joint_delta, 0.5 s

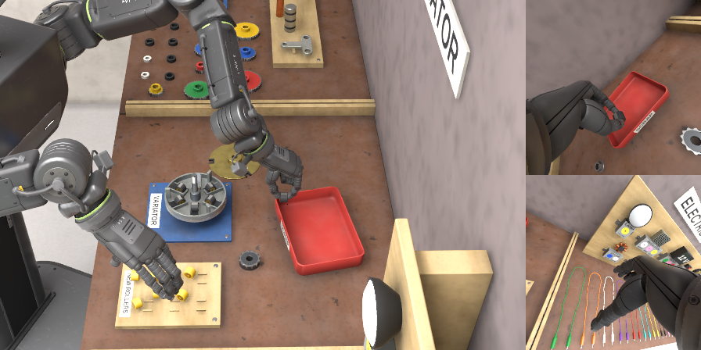R joints 141 54 -121 90 99 -71 32, 561 -308 341, 0 0 -100, 100 0 0, 81, tips 13 -10 103, 18 89 104, 3 90 105, -11 90 102, -24 88 86. L joints 117 20 -127 89 78 -64 96, 615 115 126, -2 0 -100, -91 -41 1, 4, tips 13 -28 104, 13 -50 105, 5 -38 52, -8 -35 47, -18 -35 42. Torso joints 633. Base. Camera 979 -905 1235, -27 66 -70, 92 39 1

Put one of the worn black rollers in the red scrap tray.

R501501500501500499500500 L294378575114480555316496t501489496i502512495m500500500r500500500l501501500 B500500500
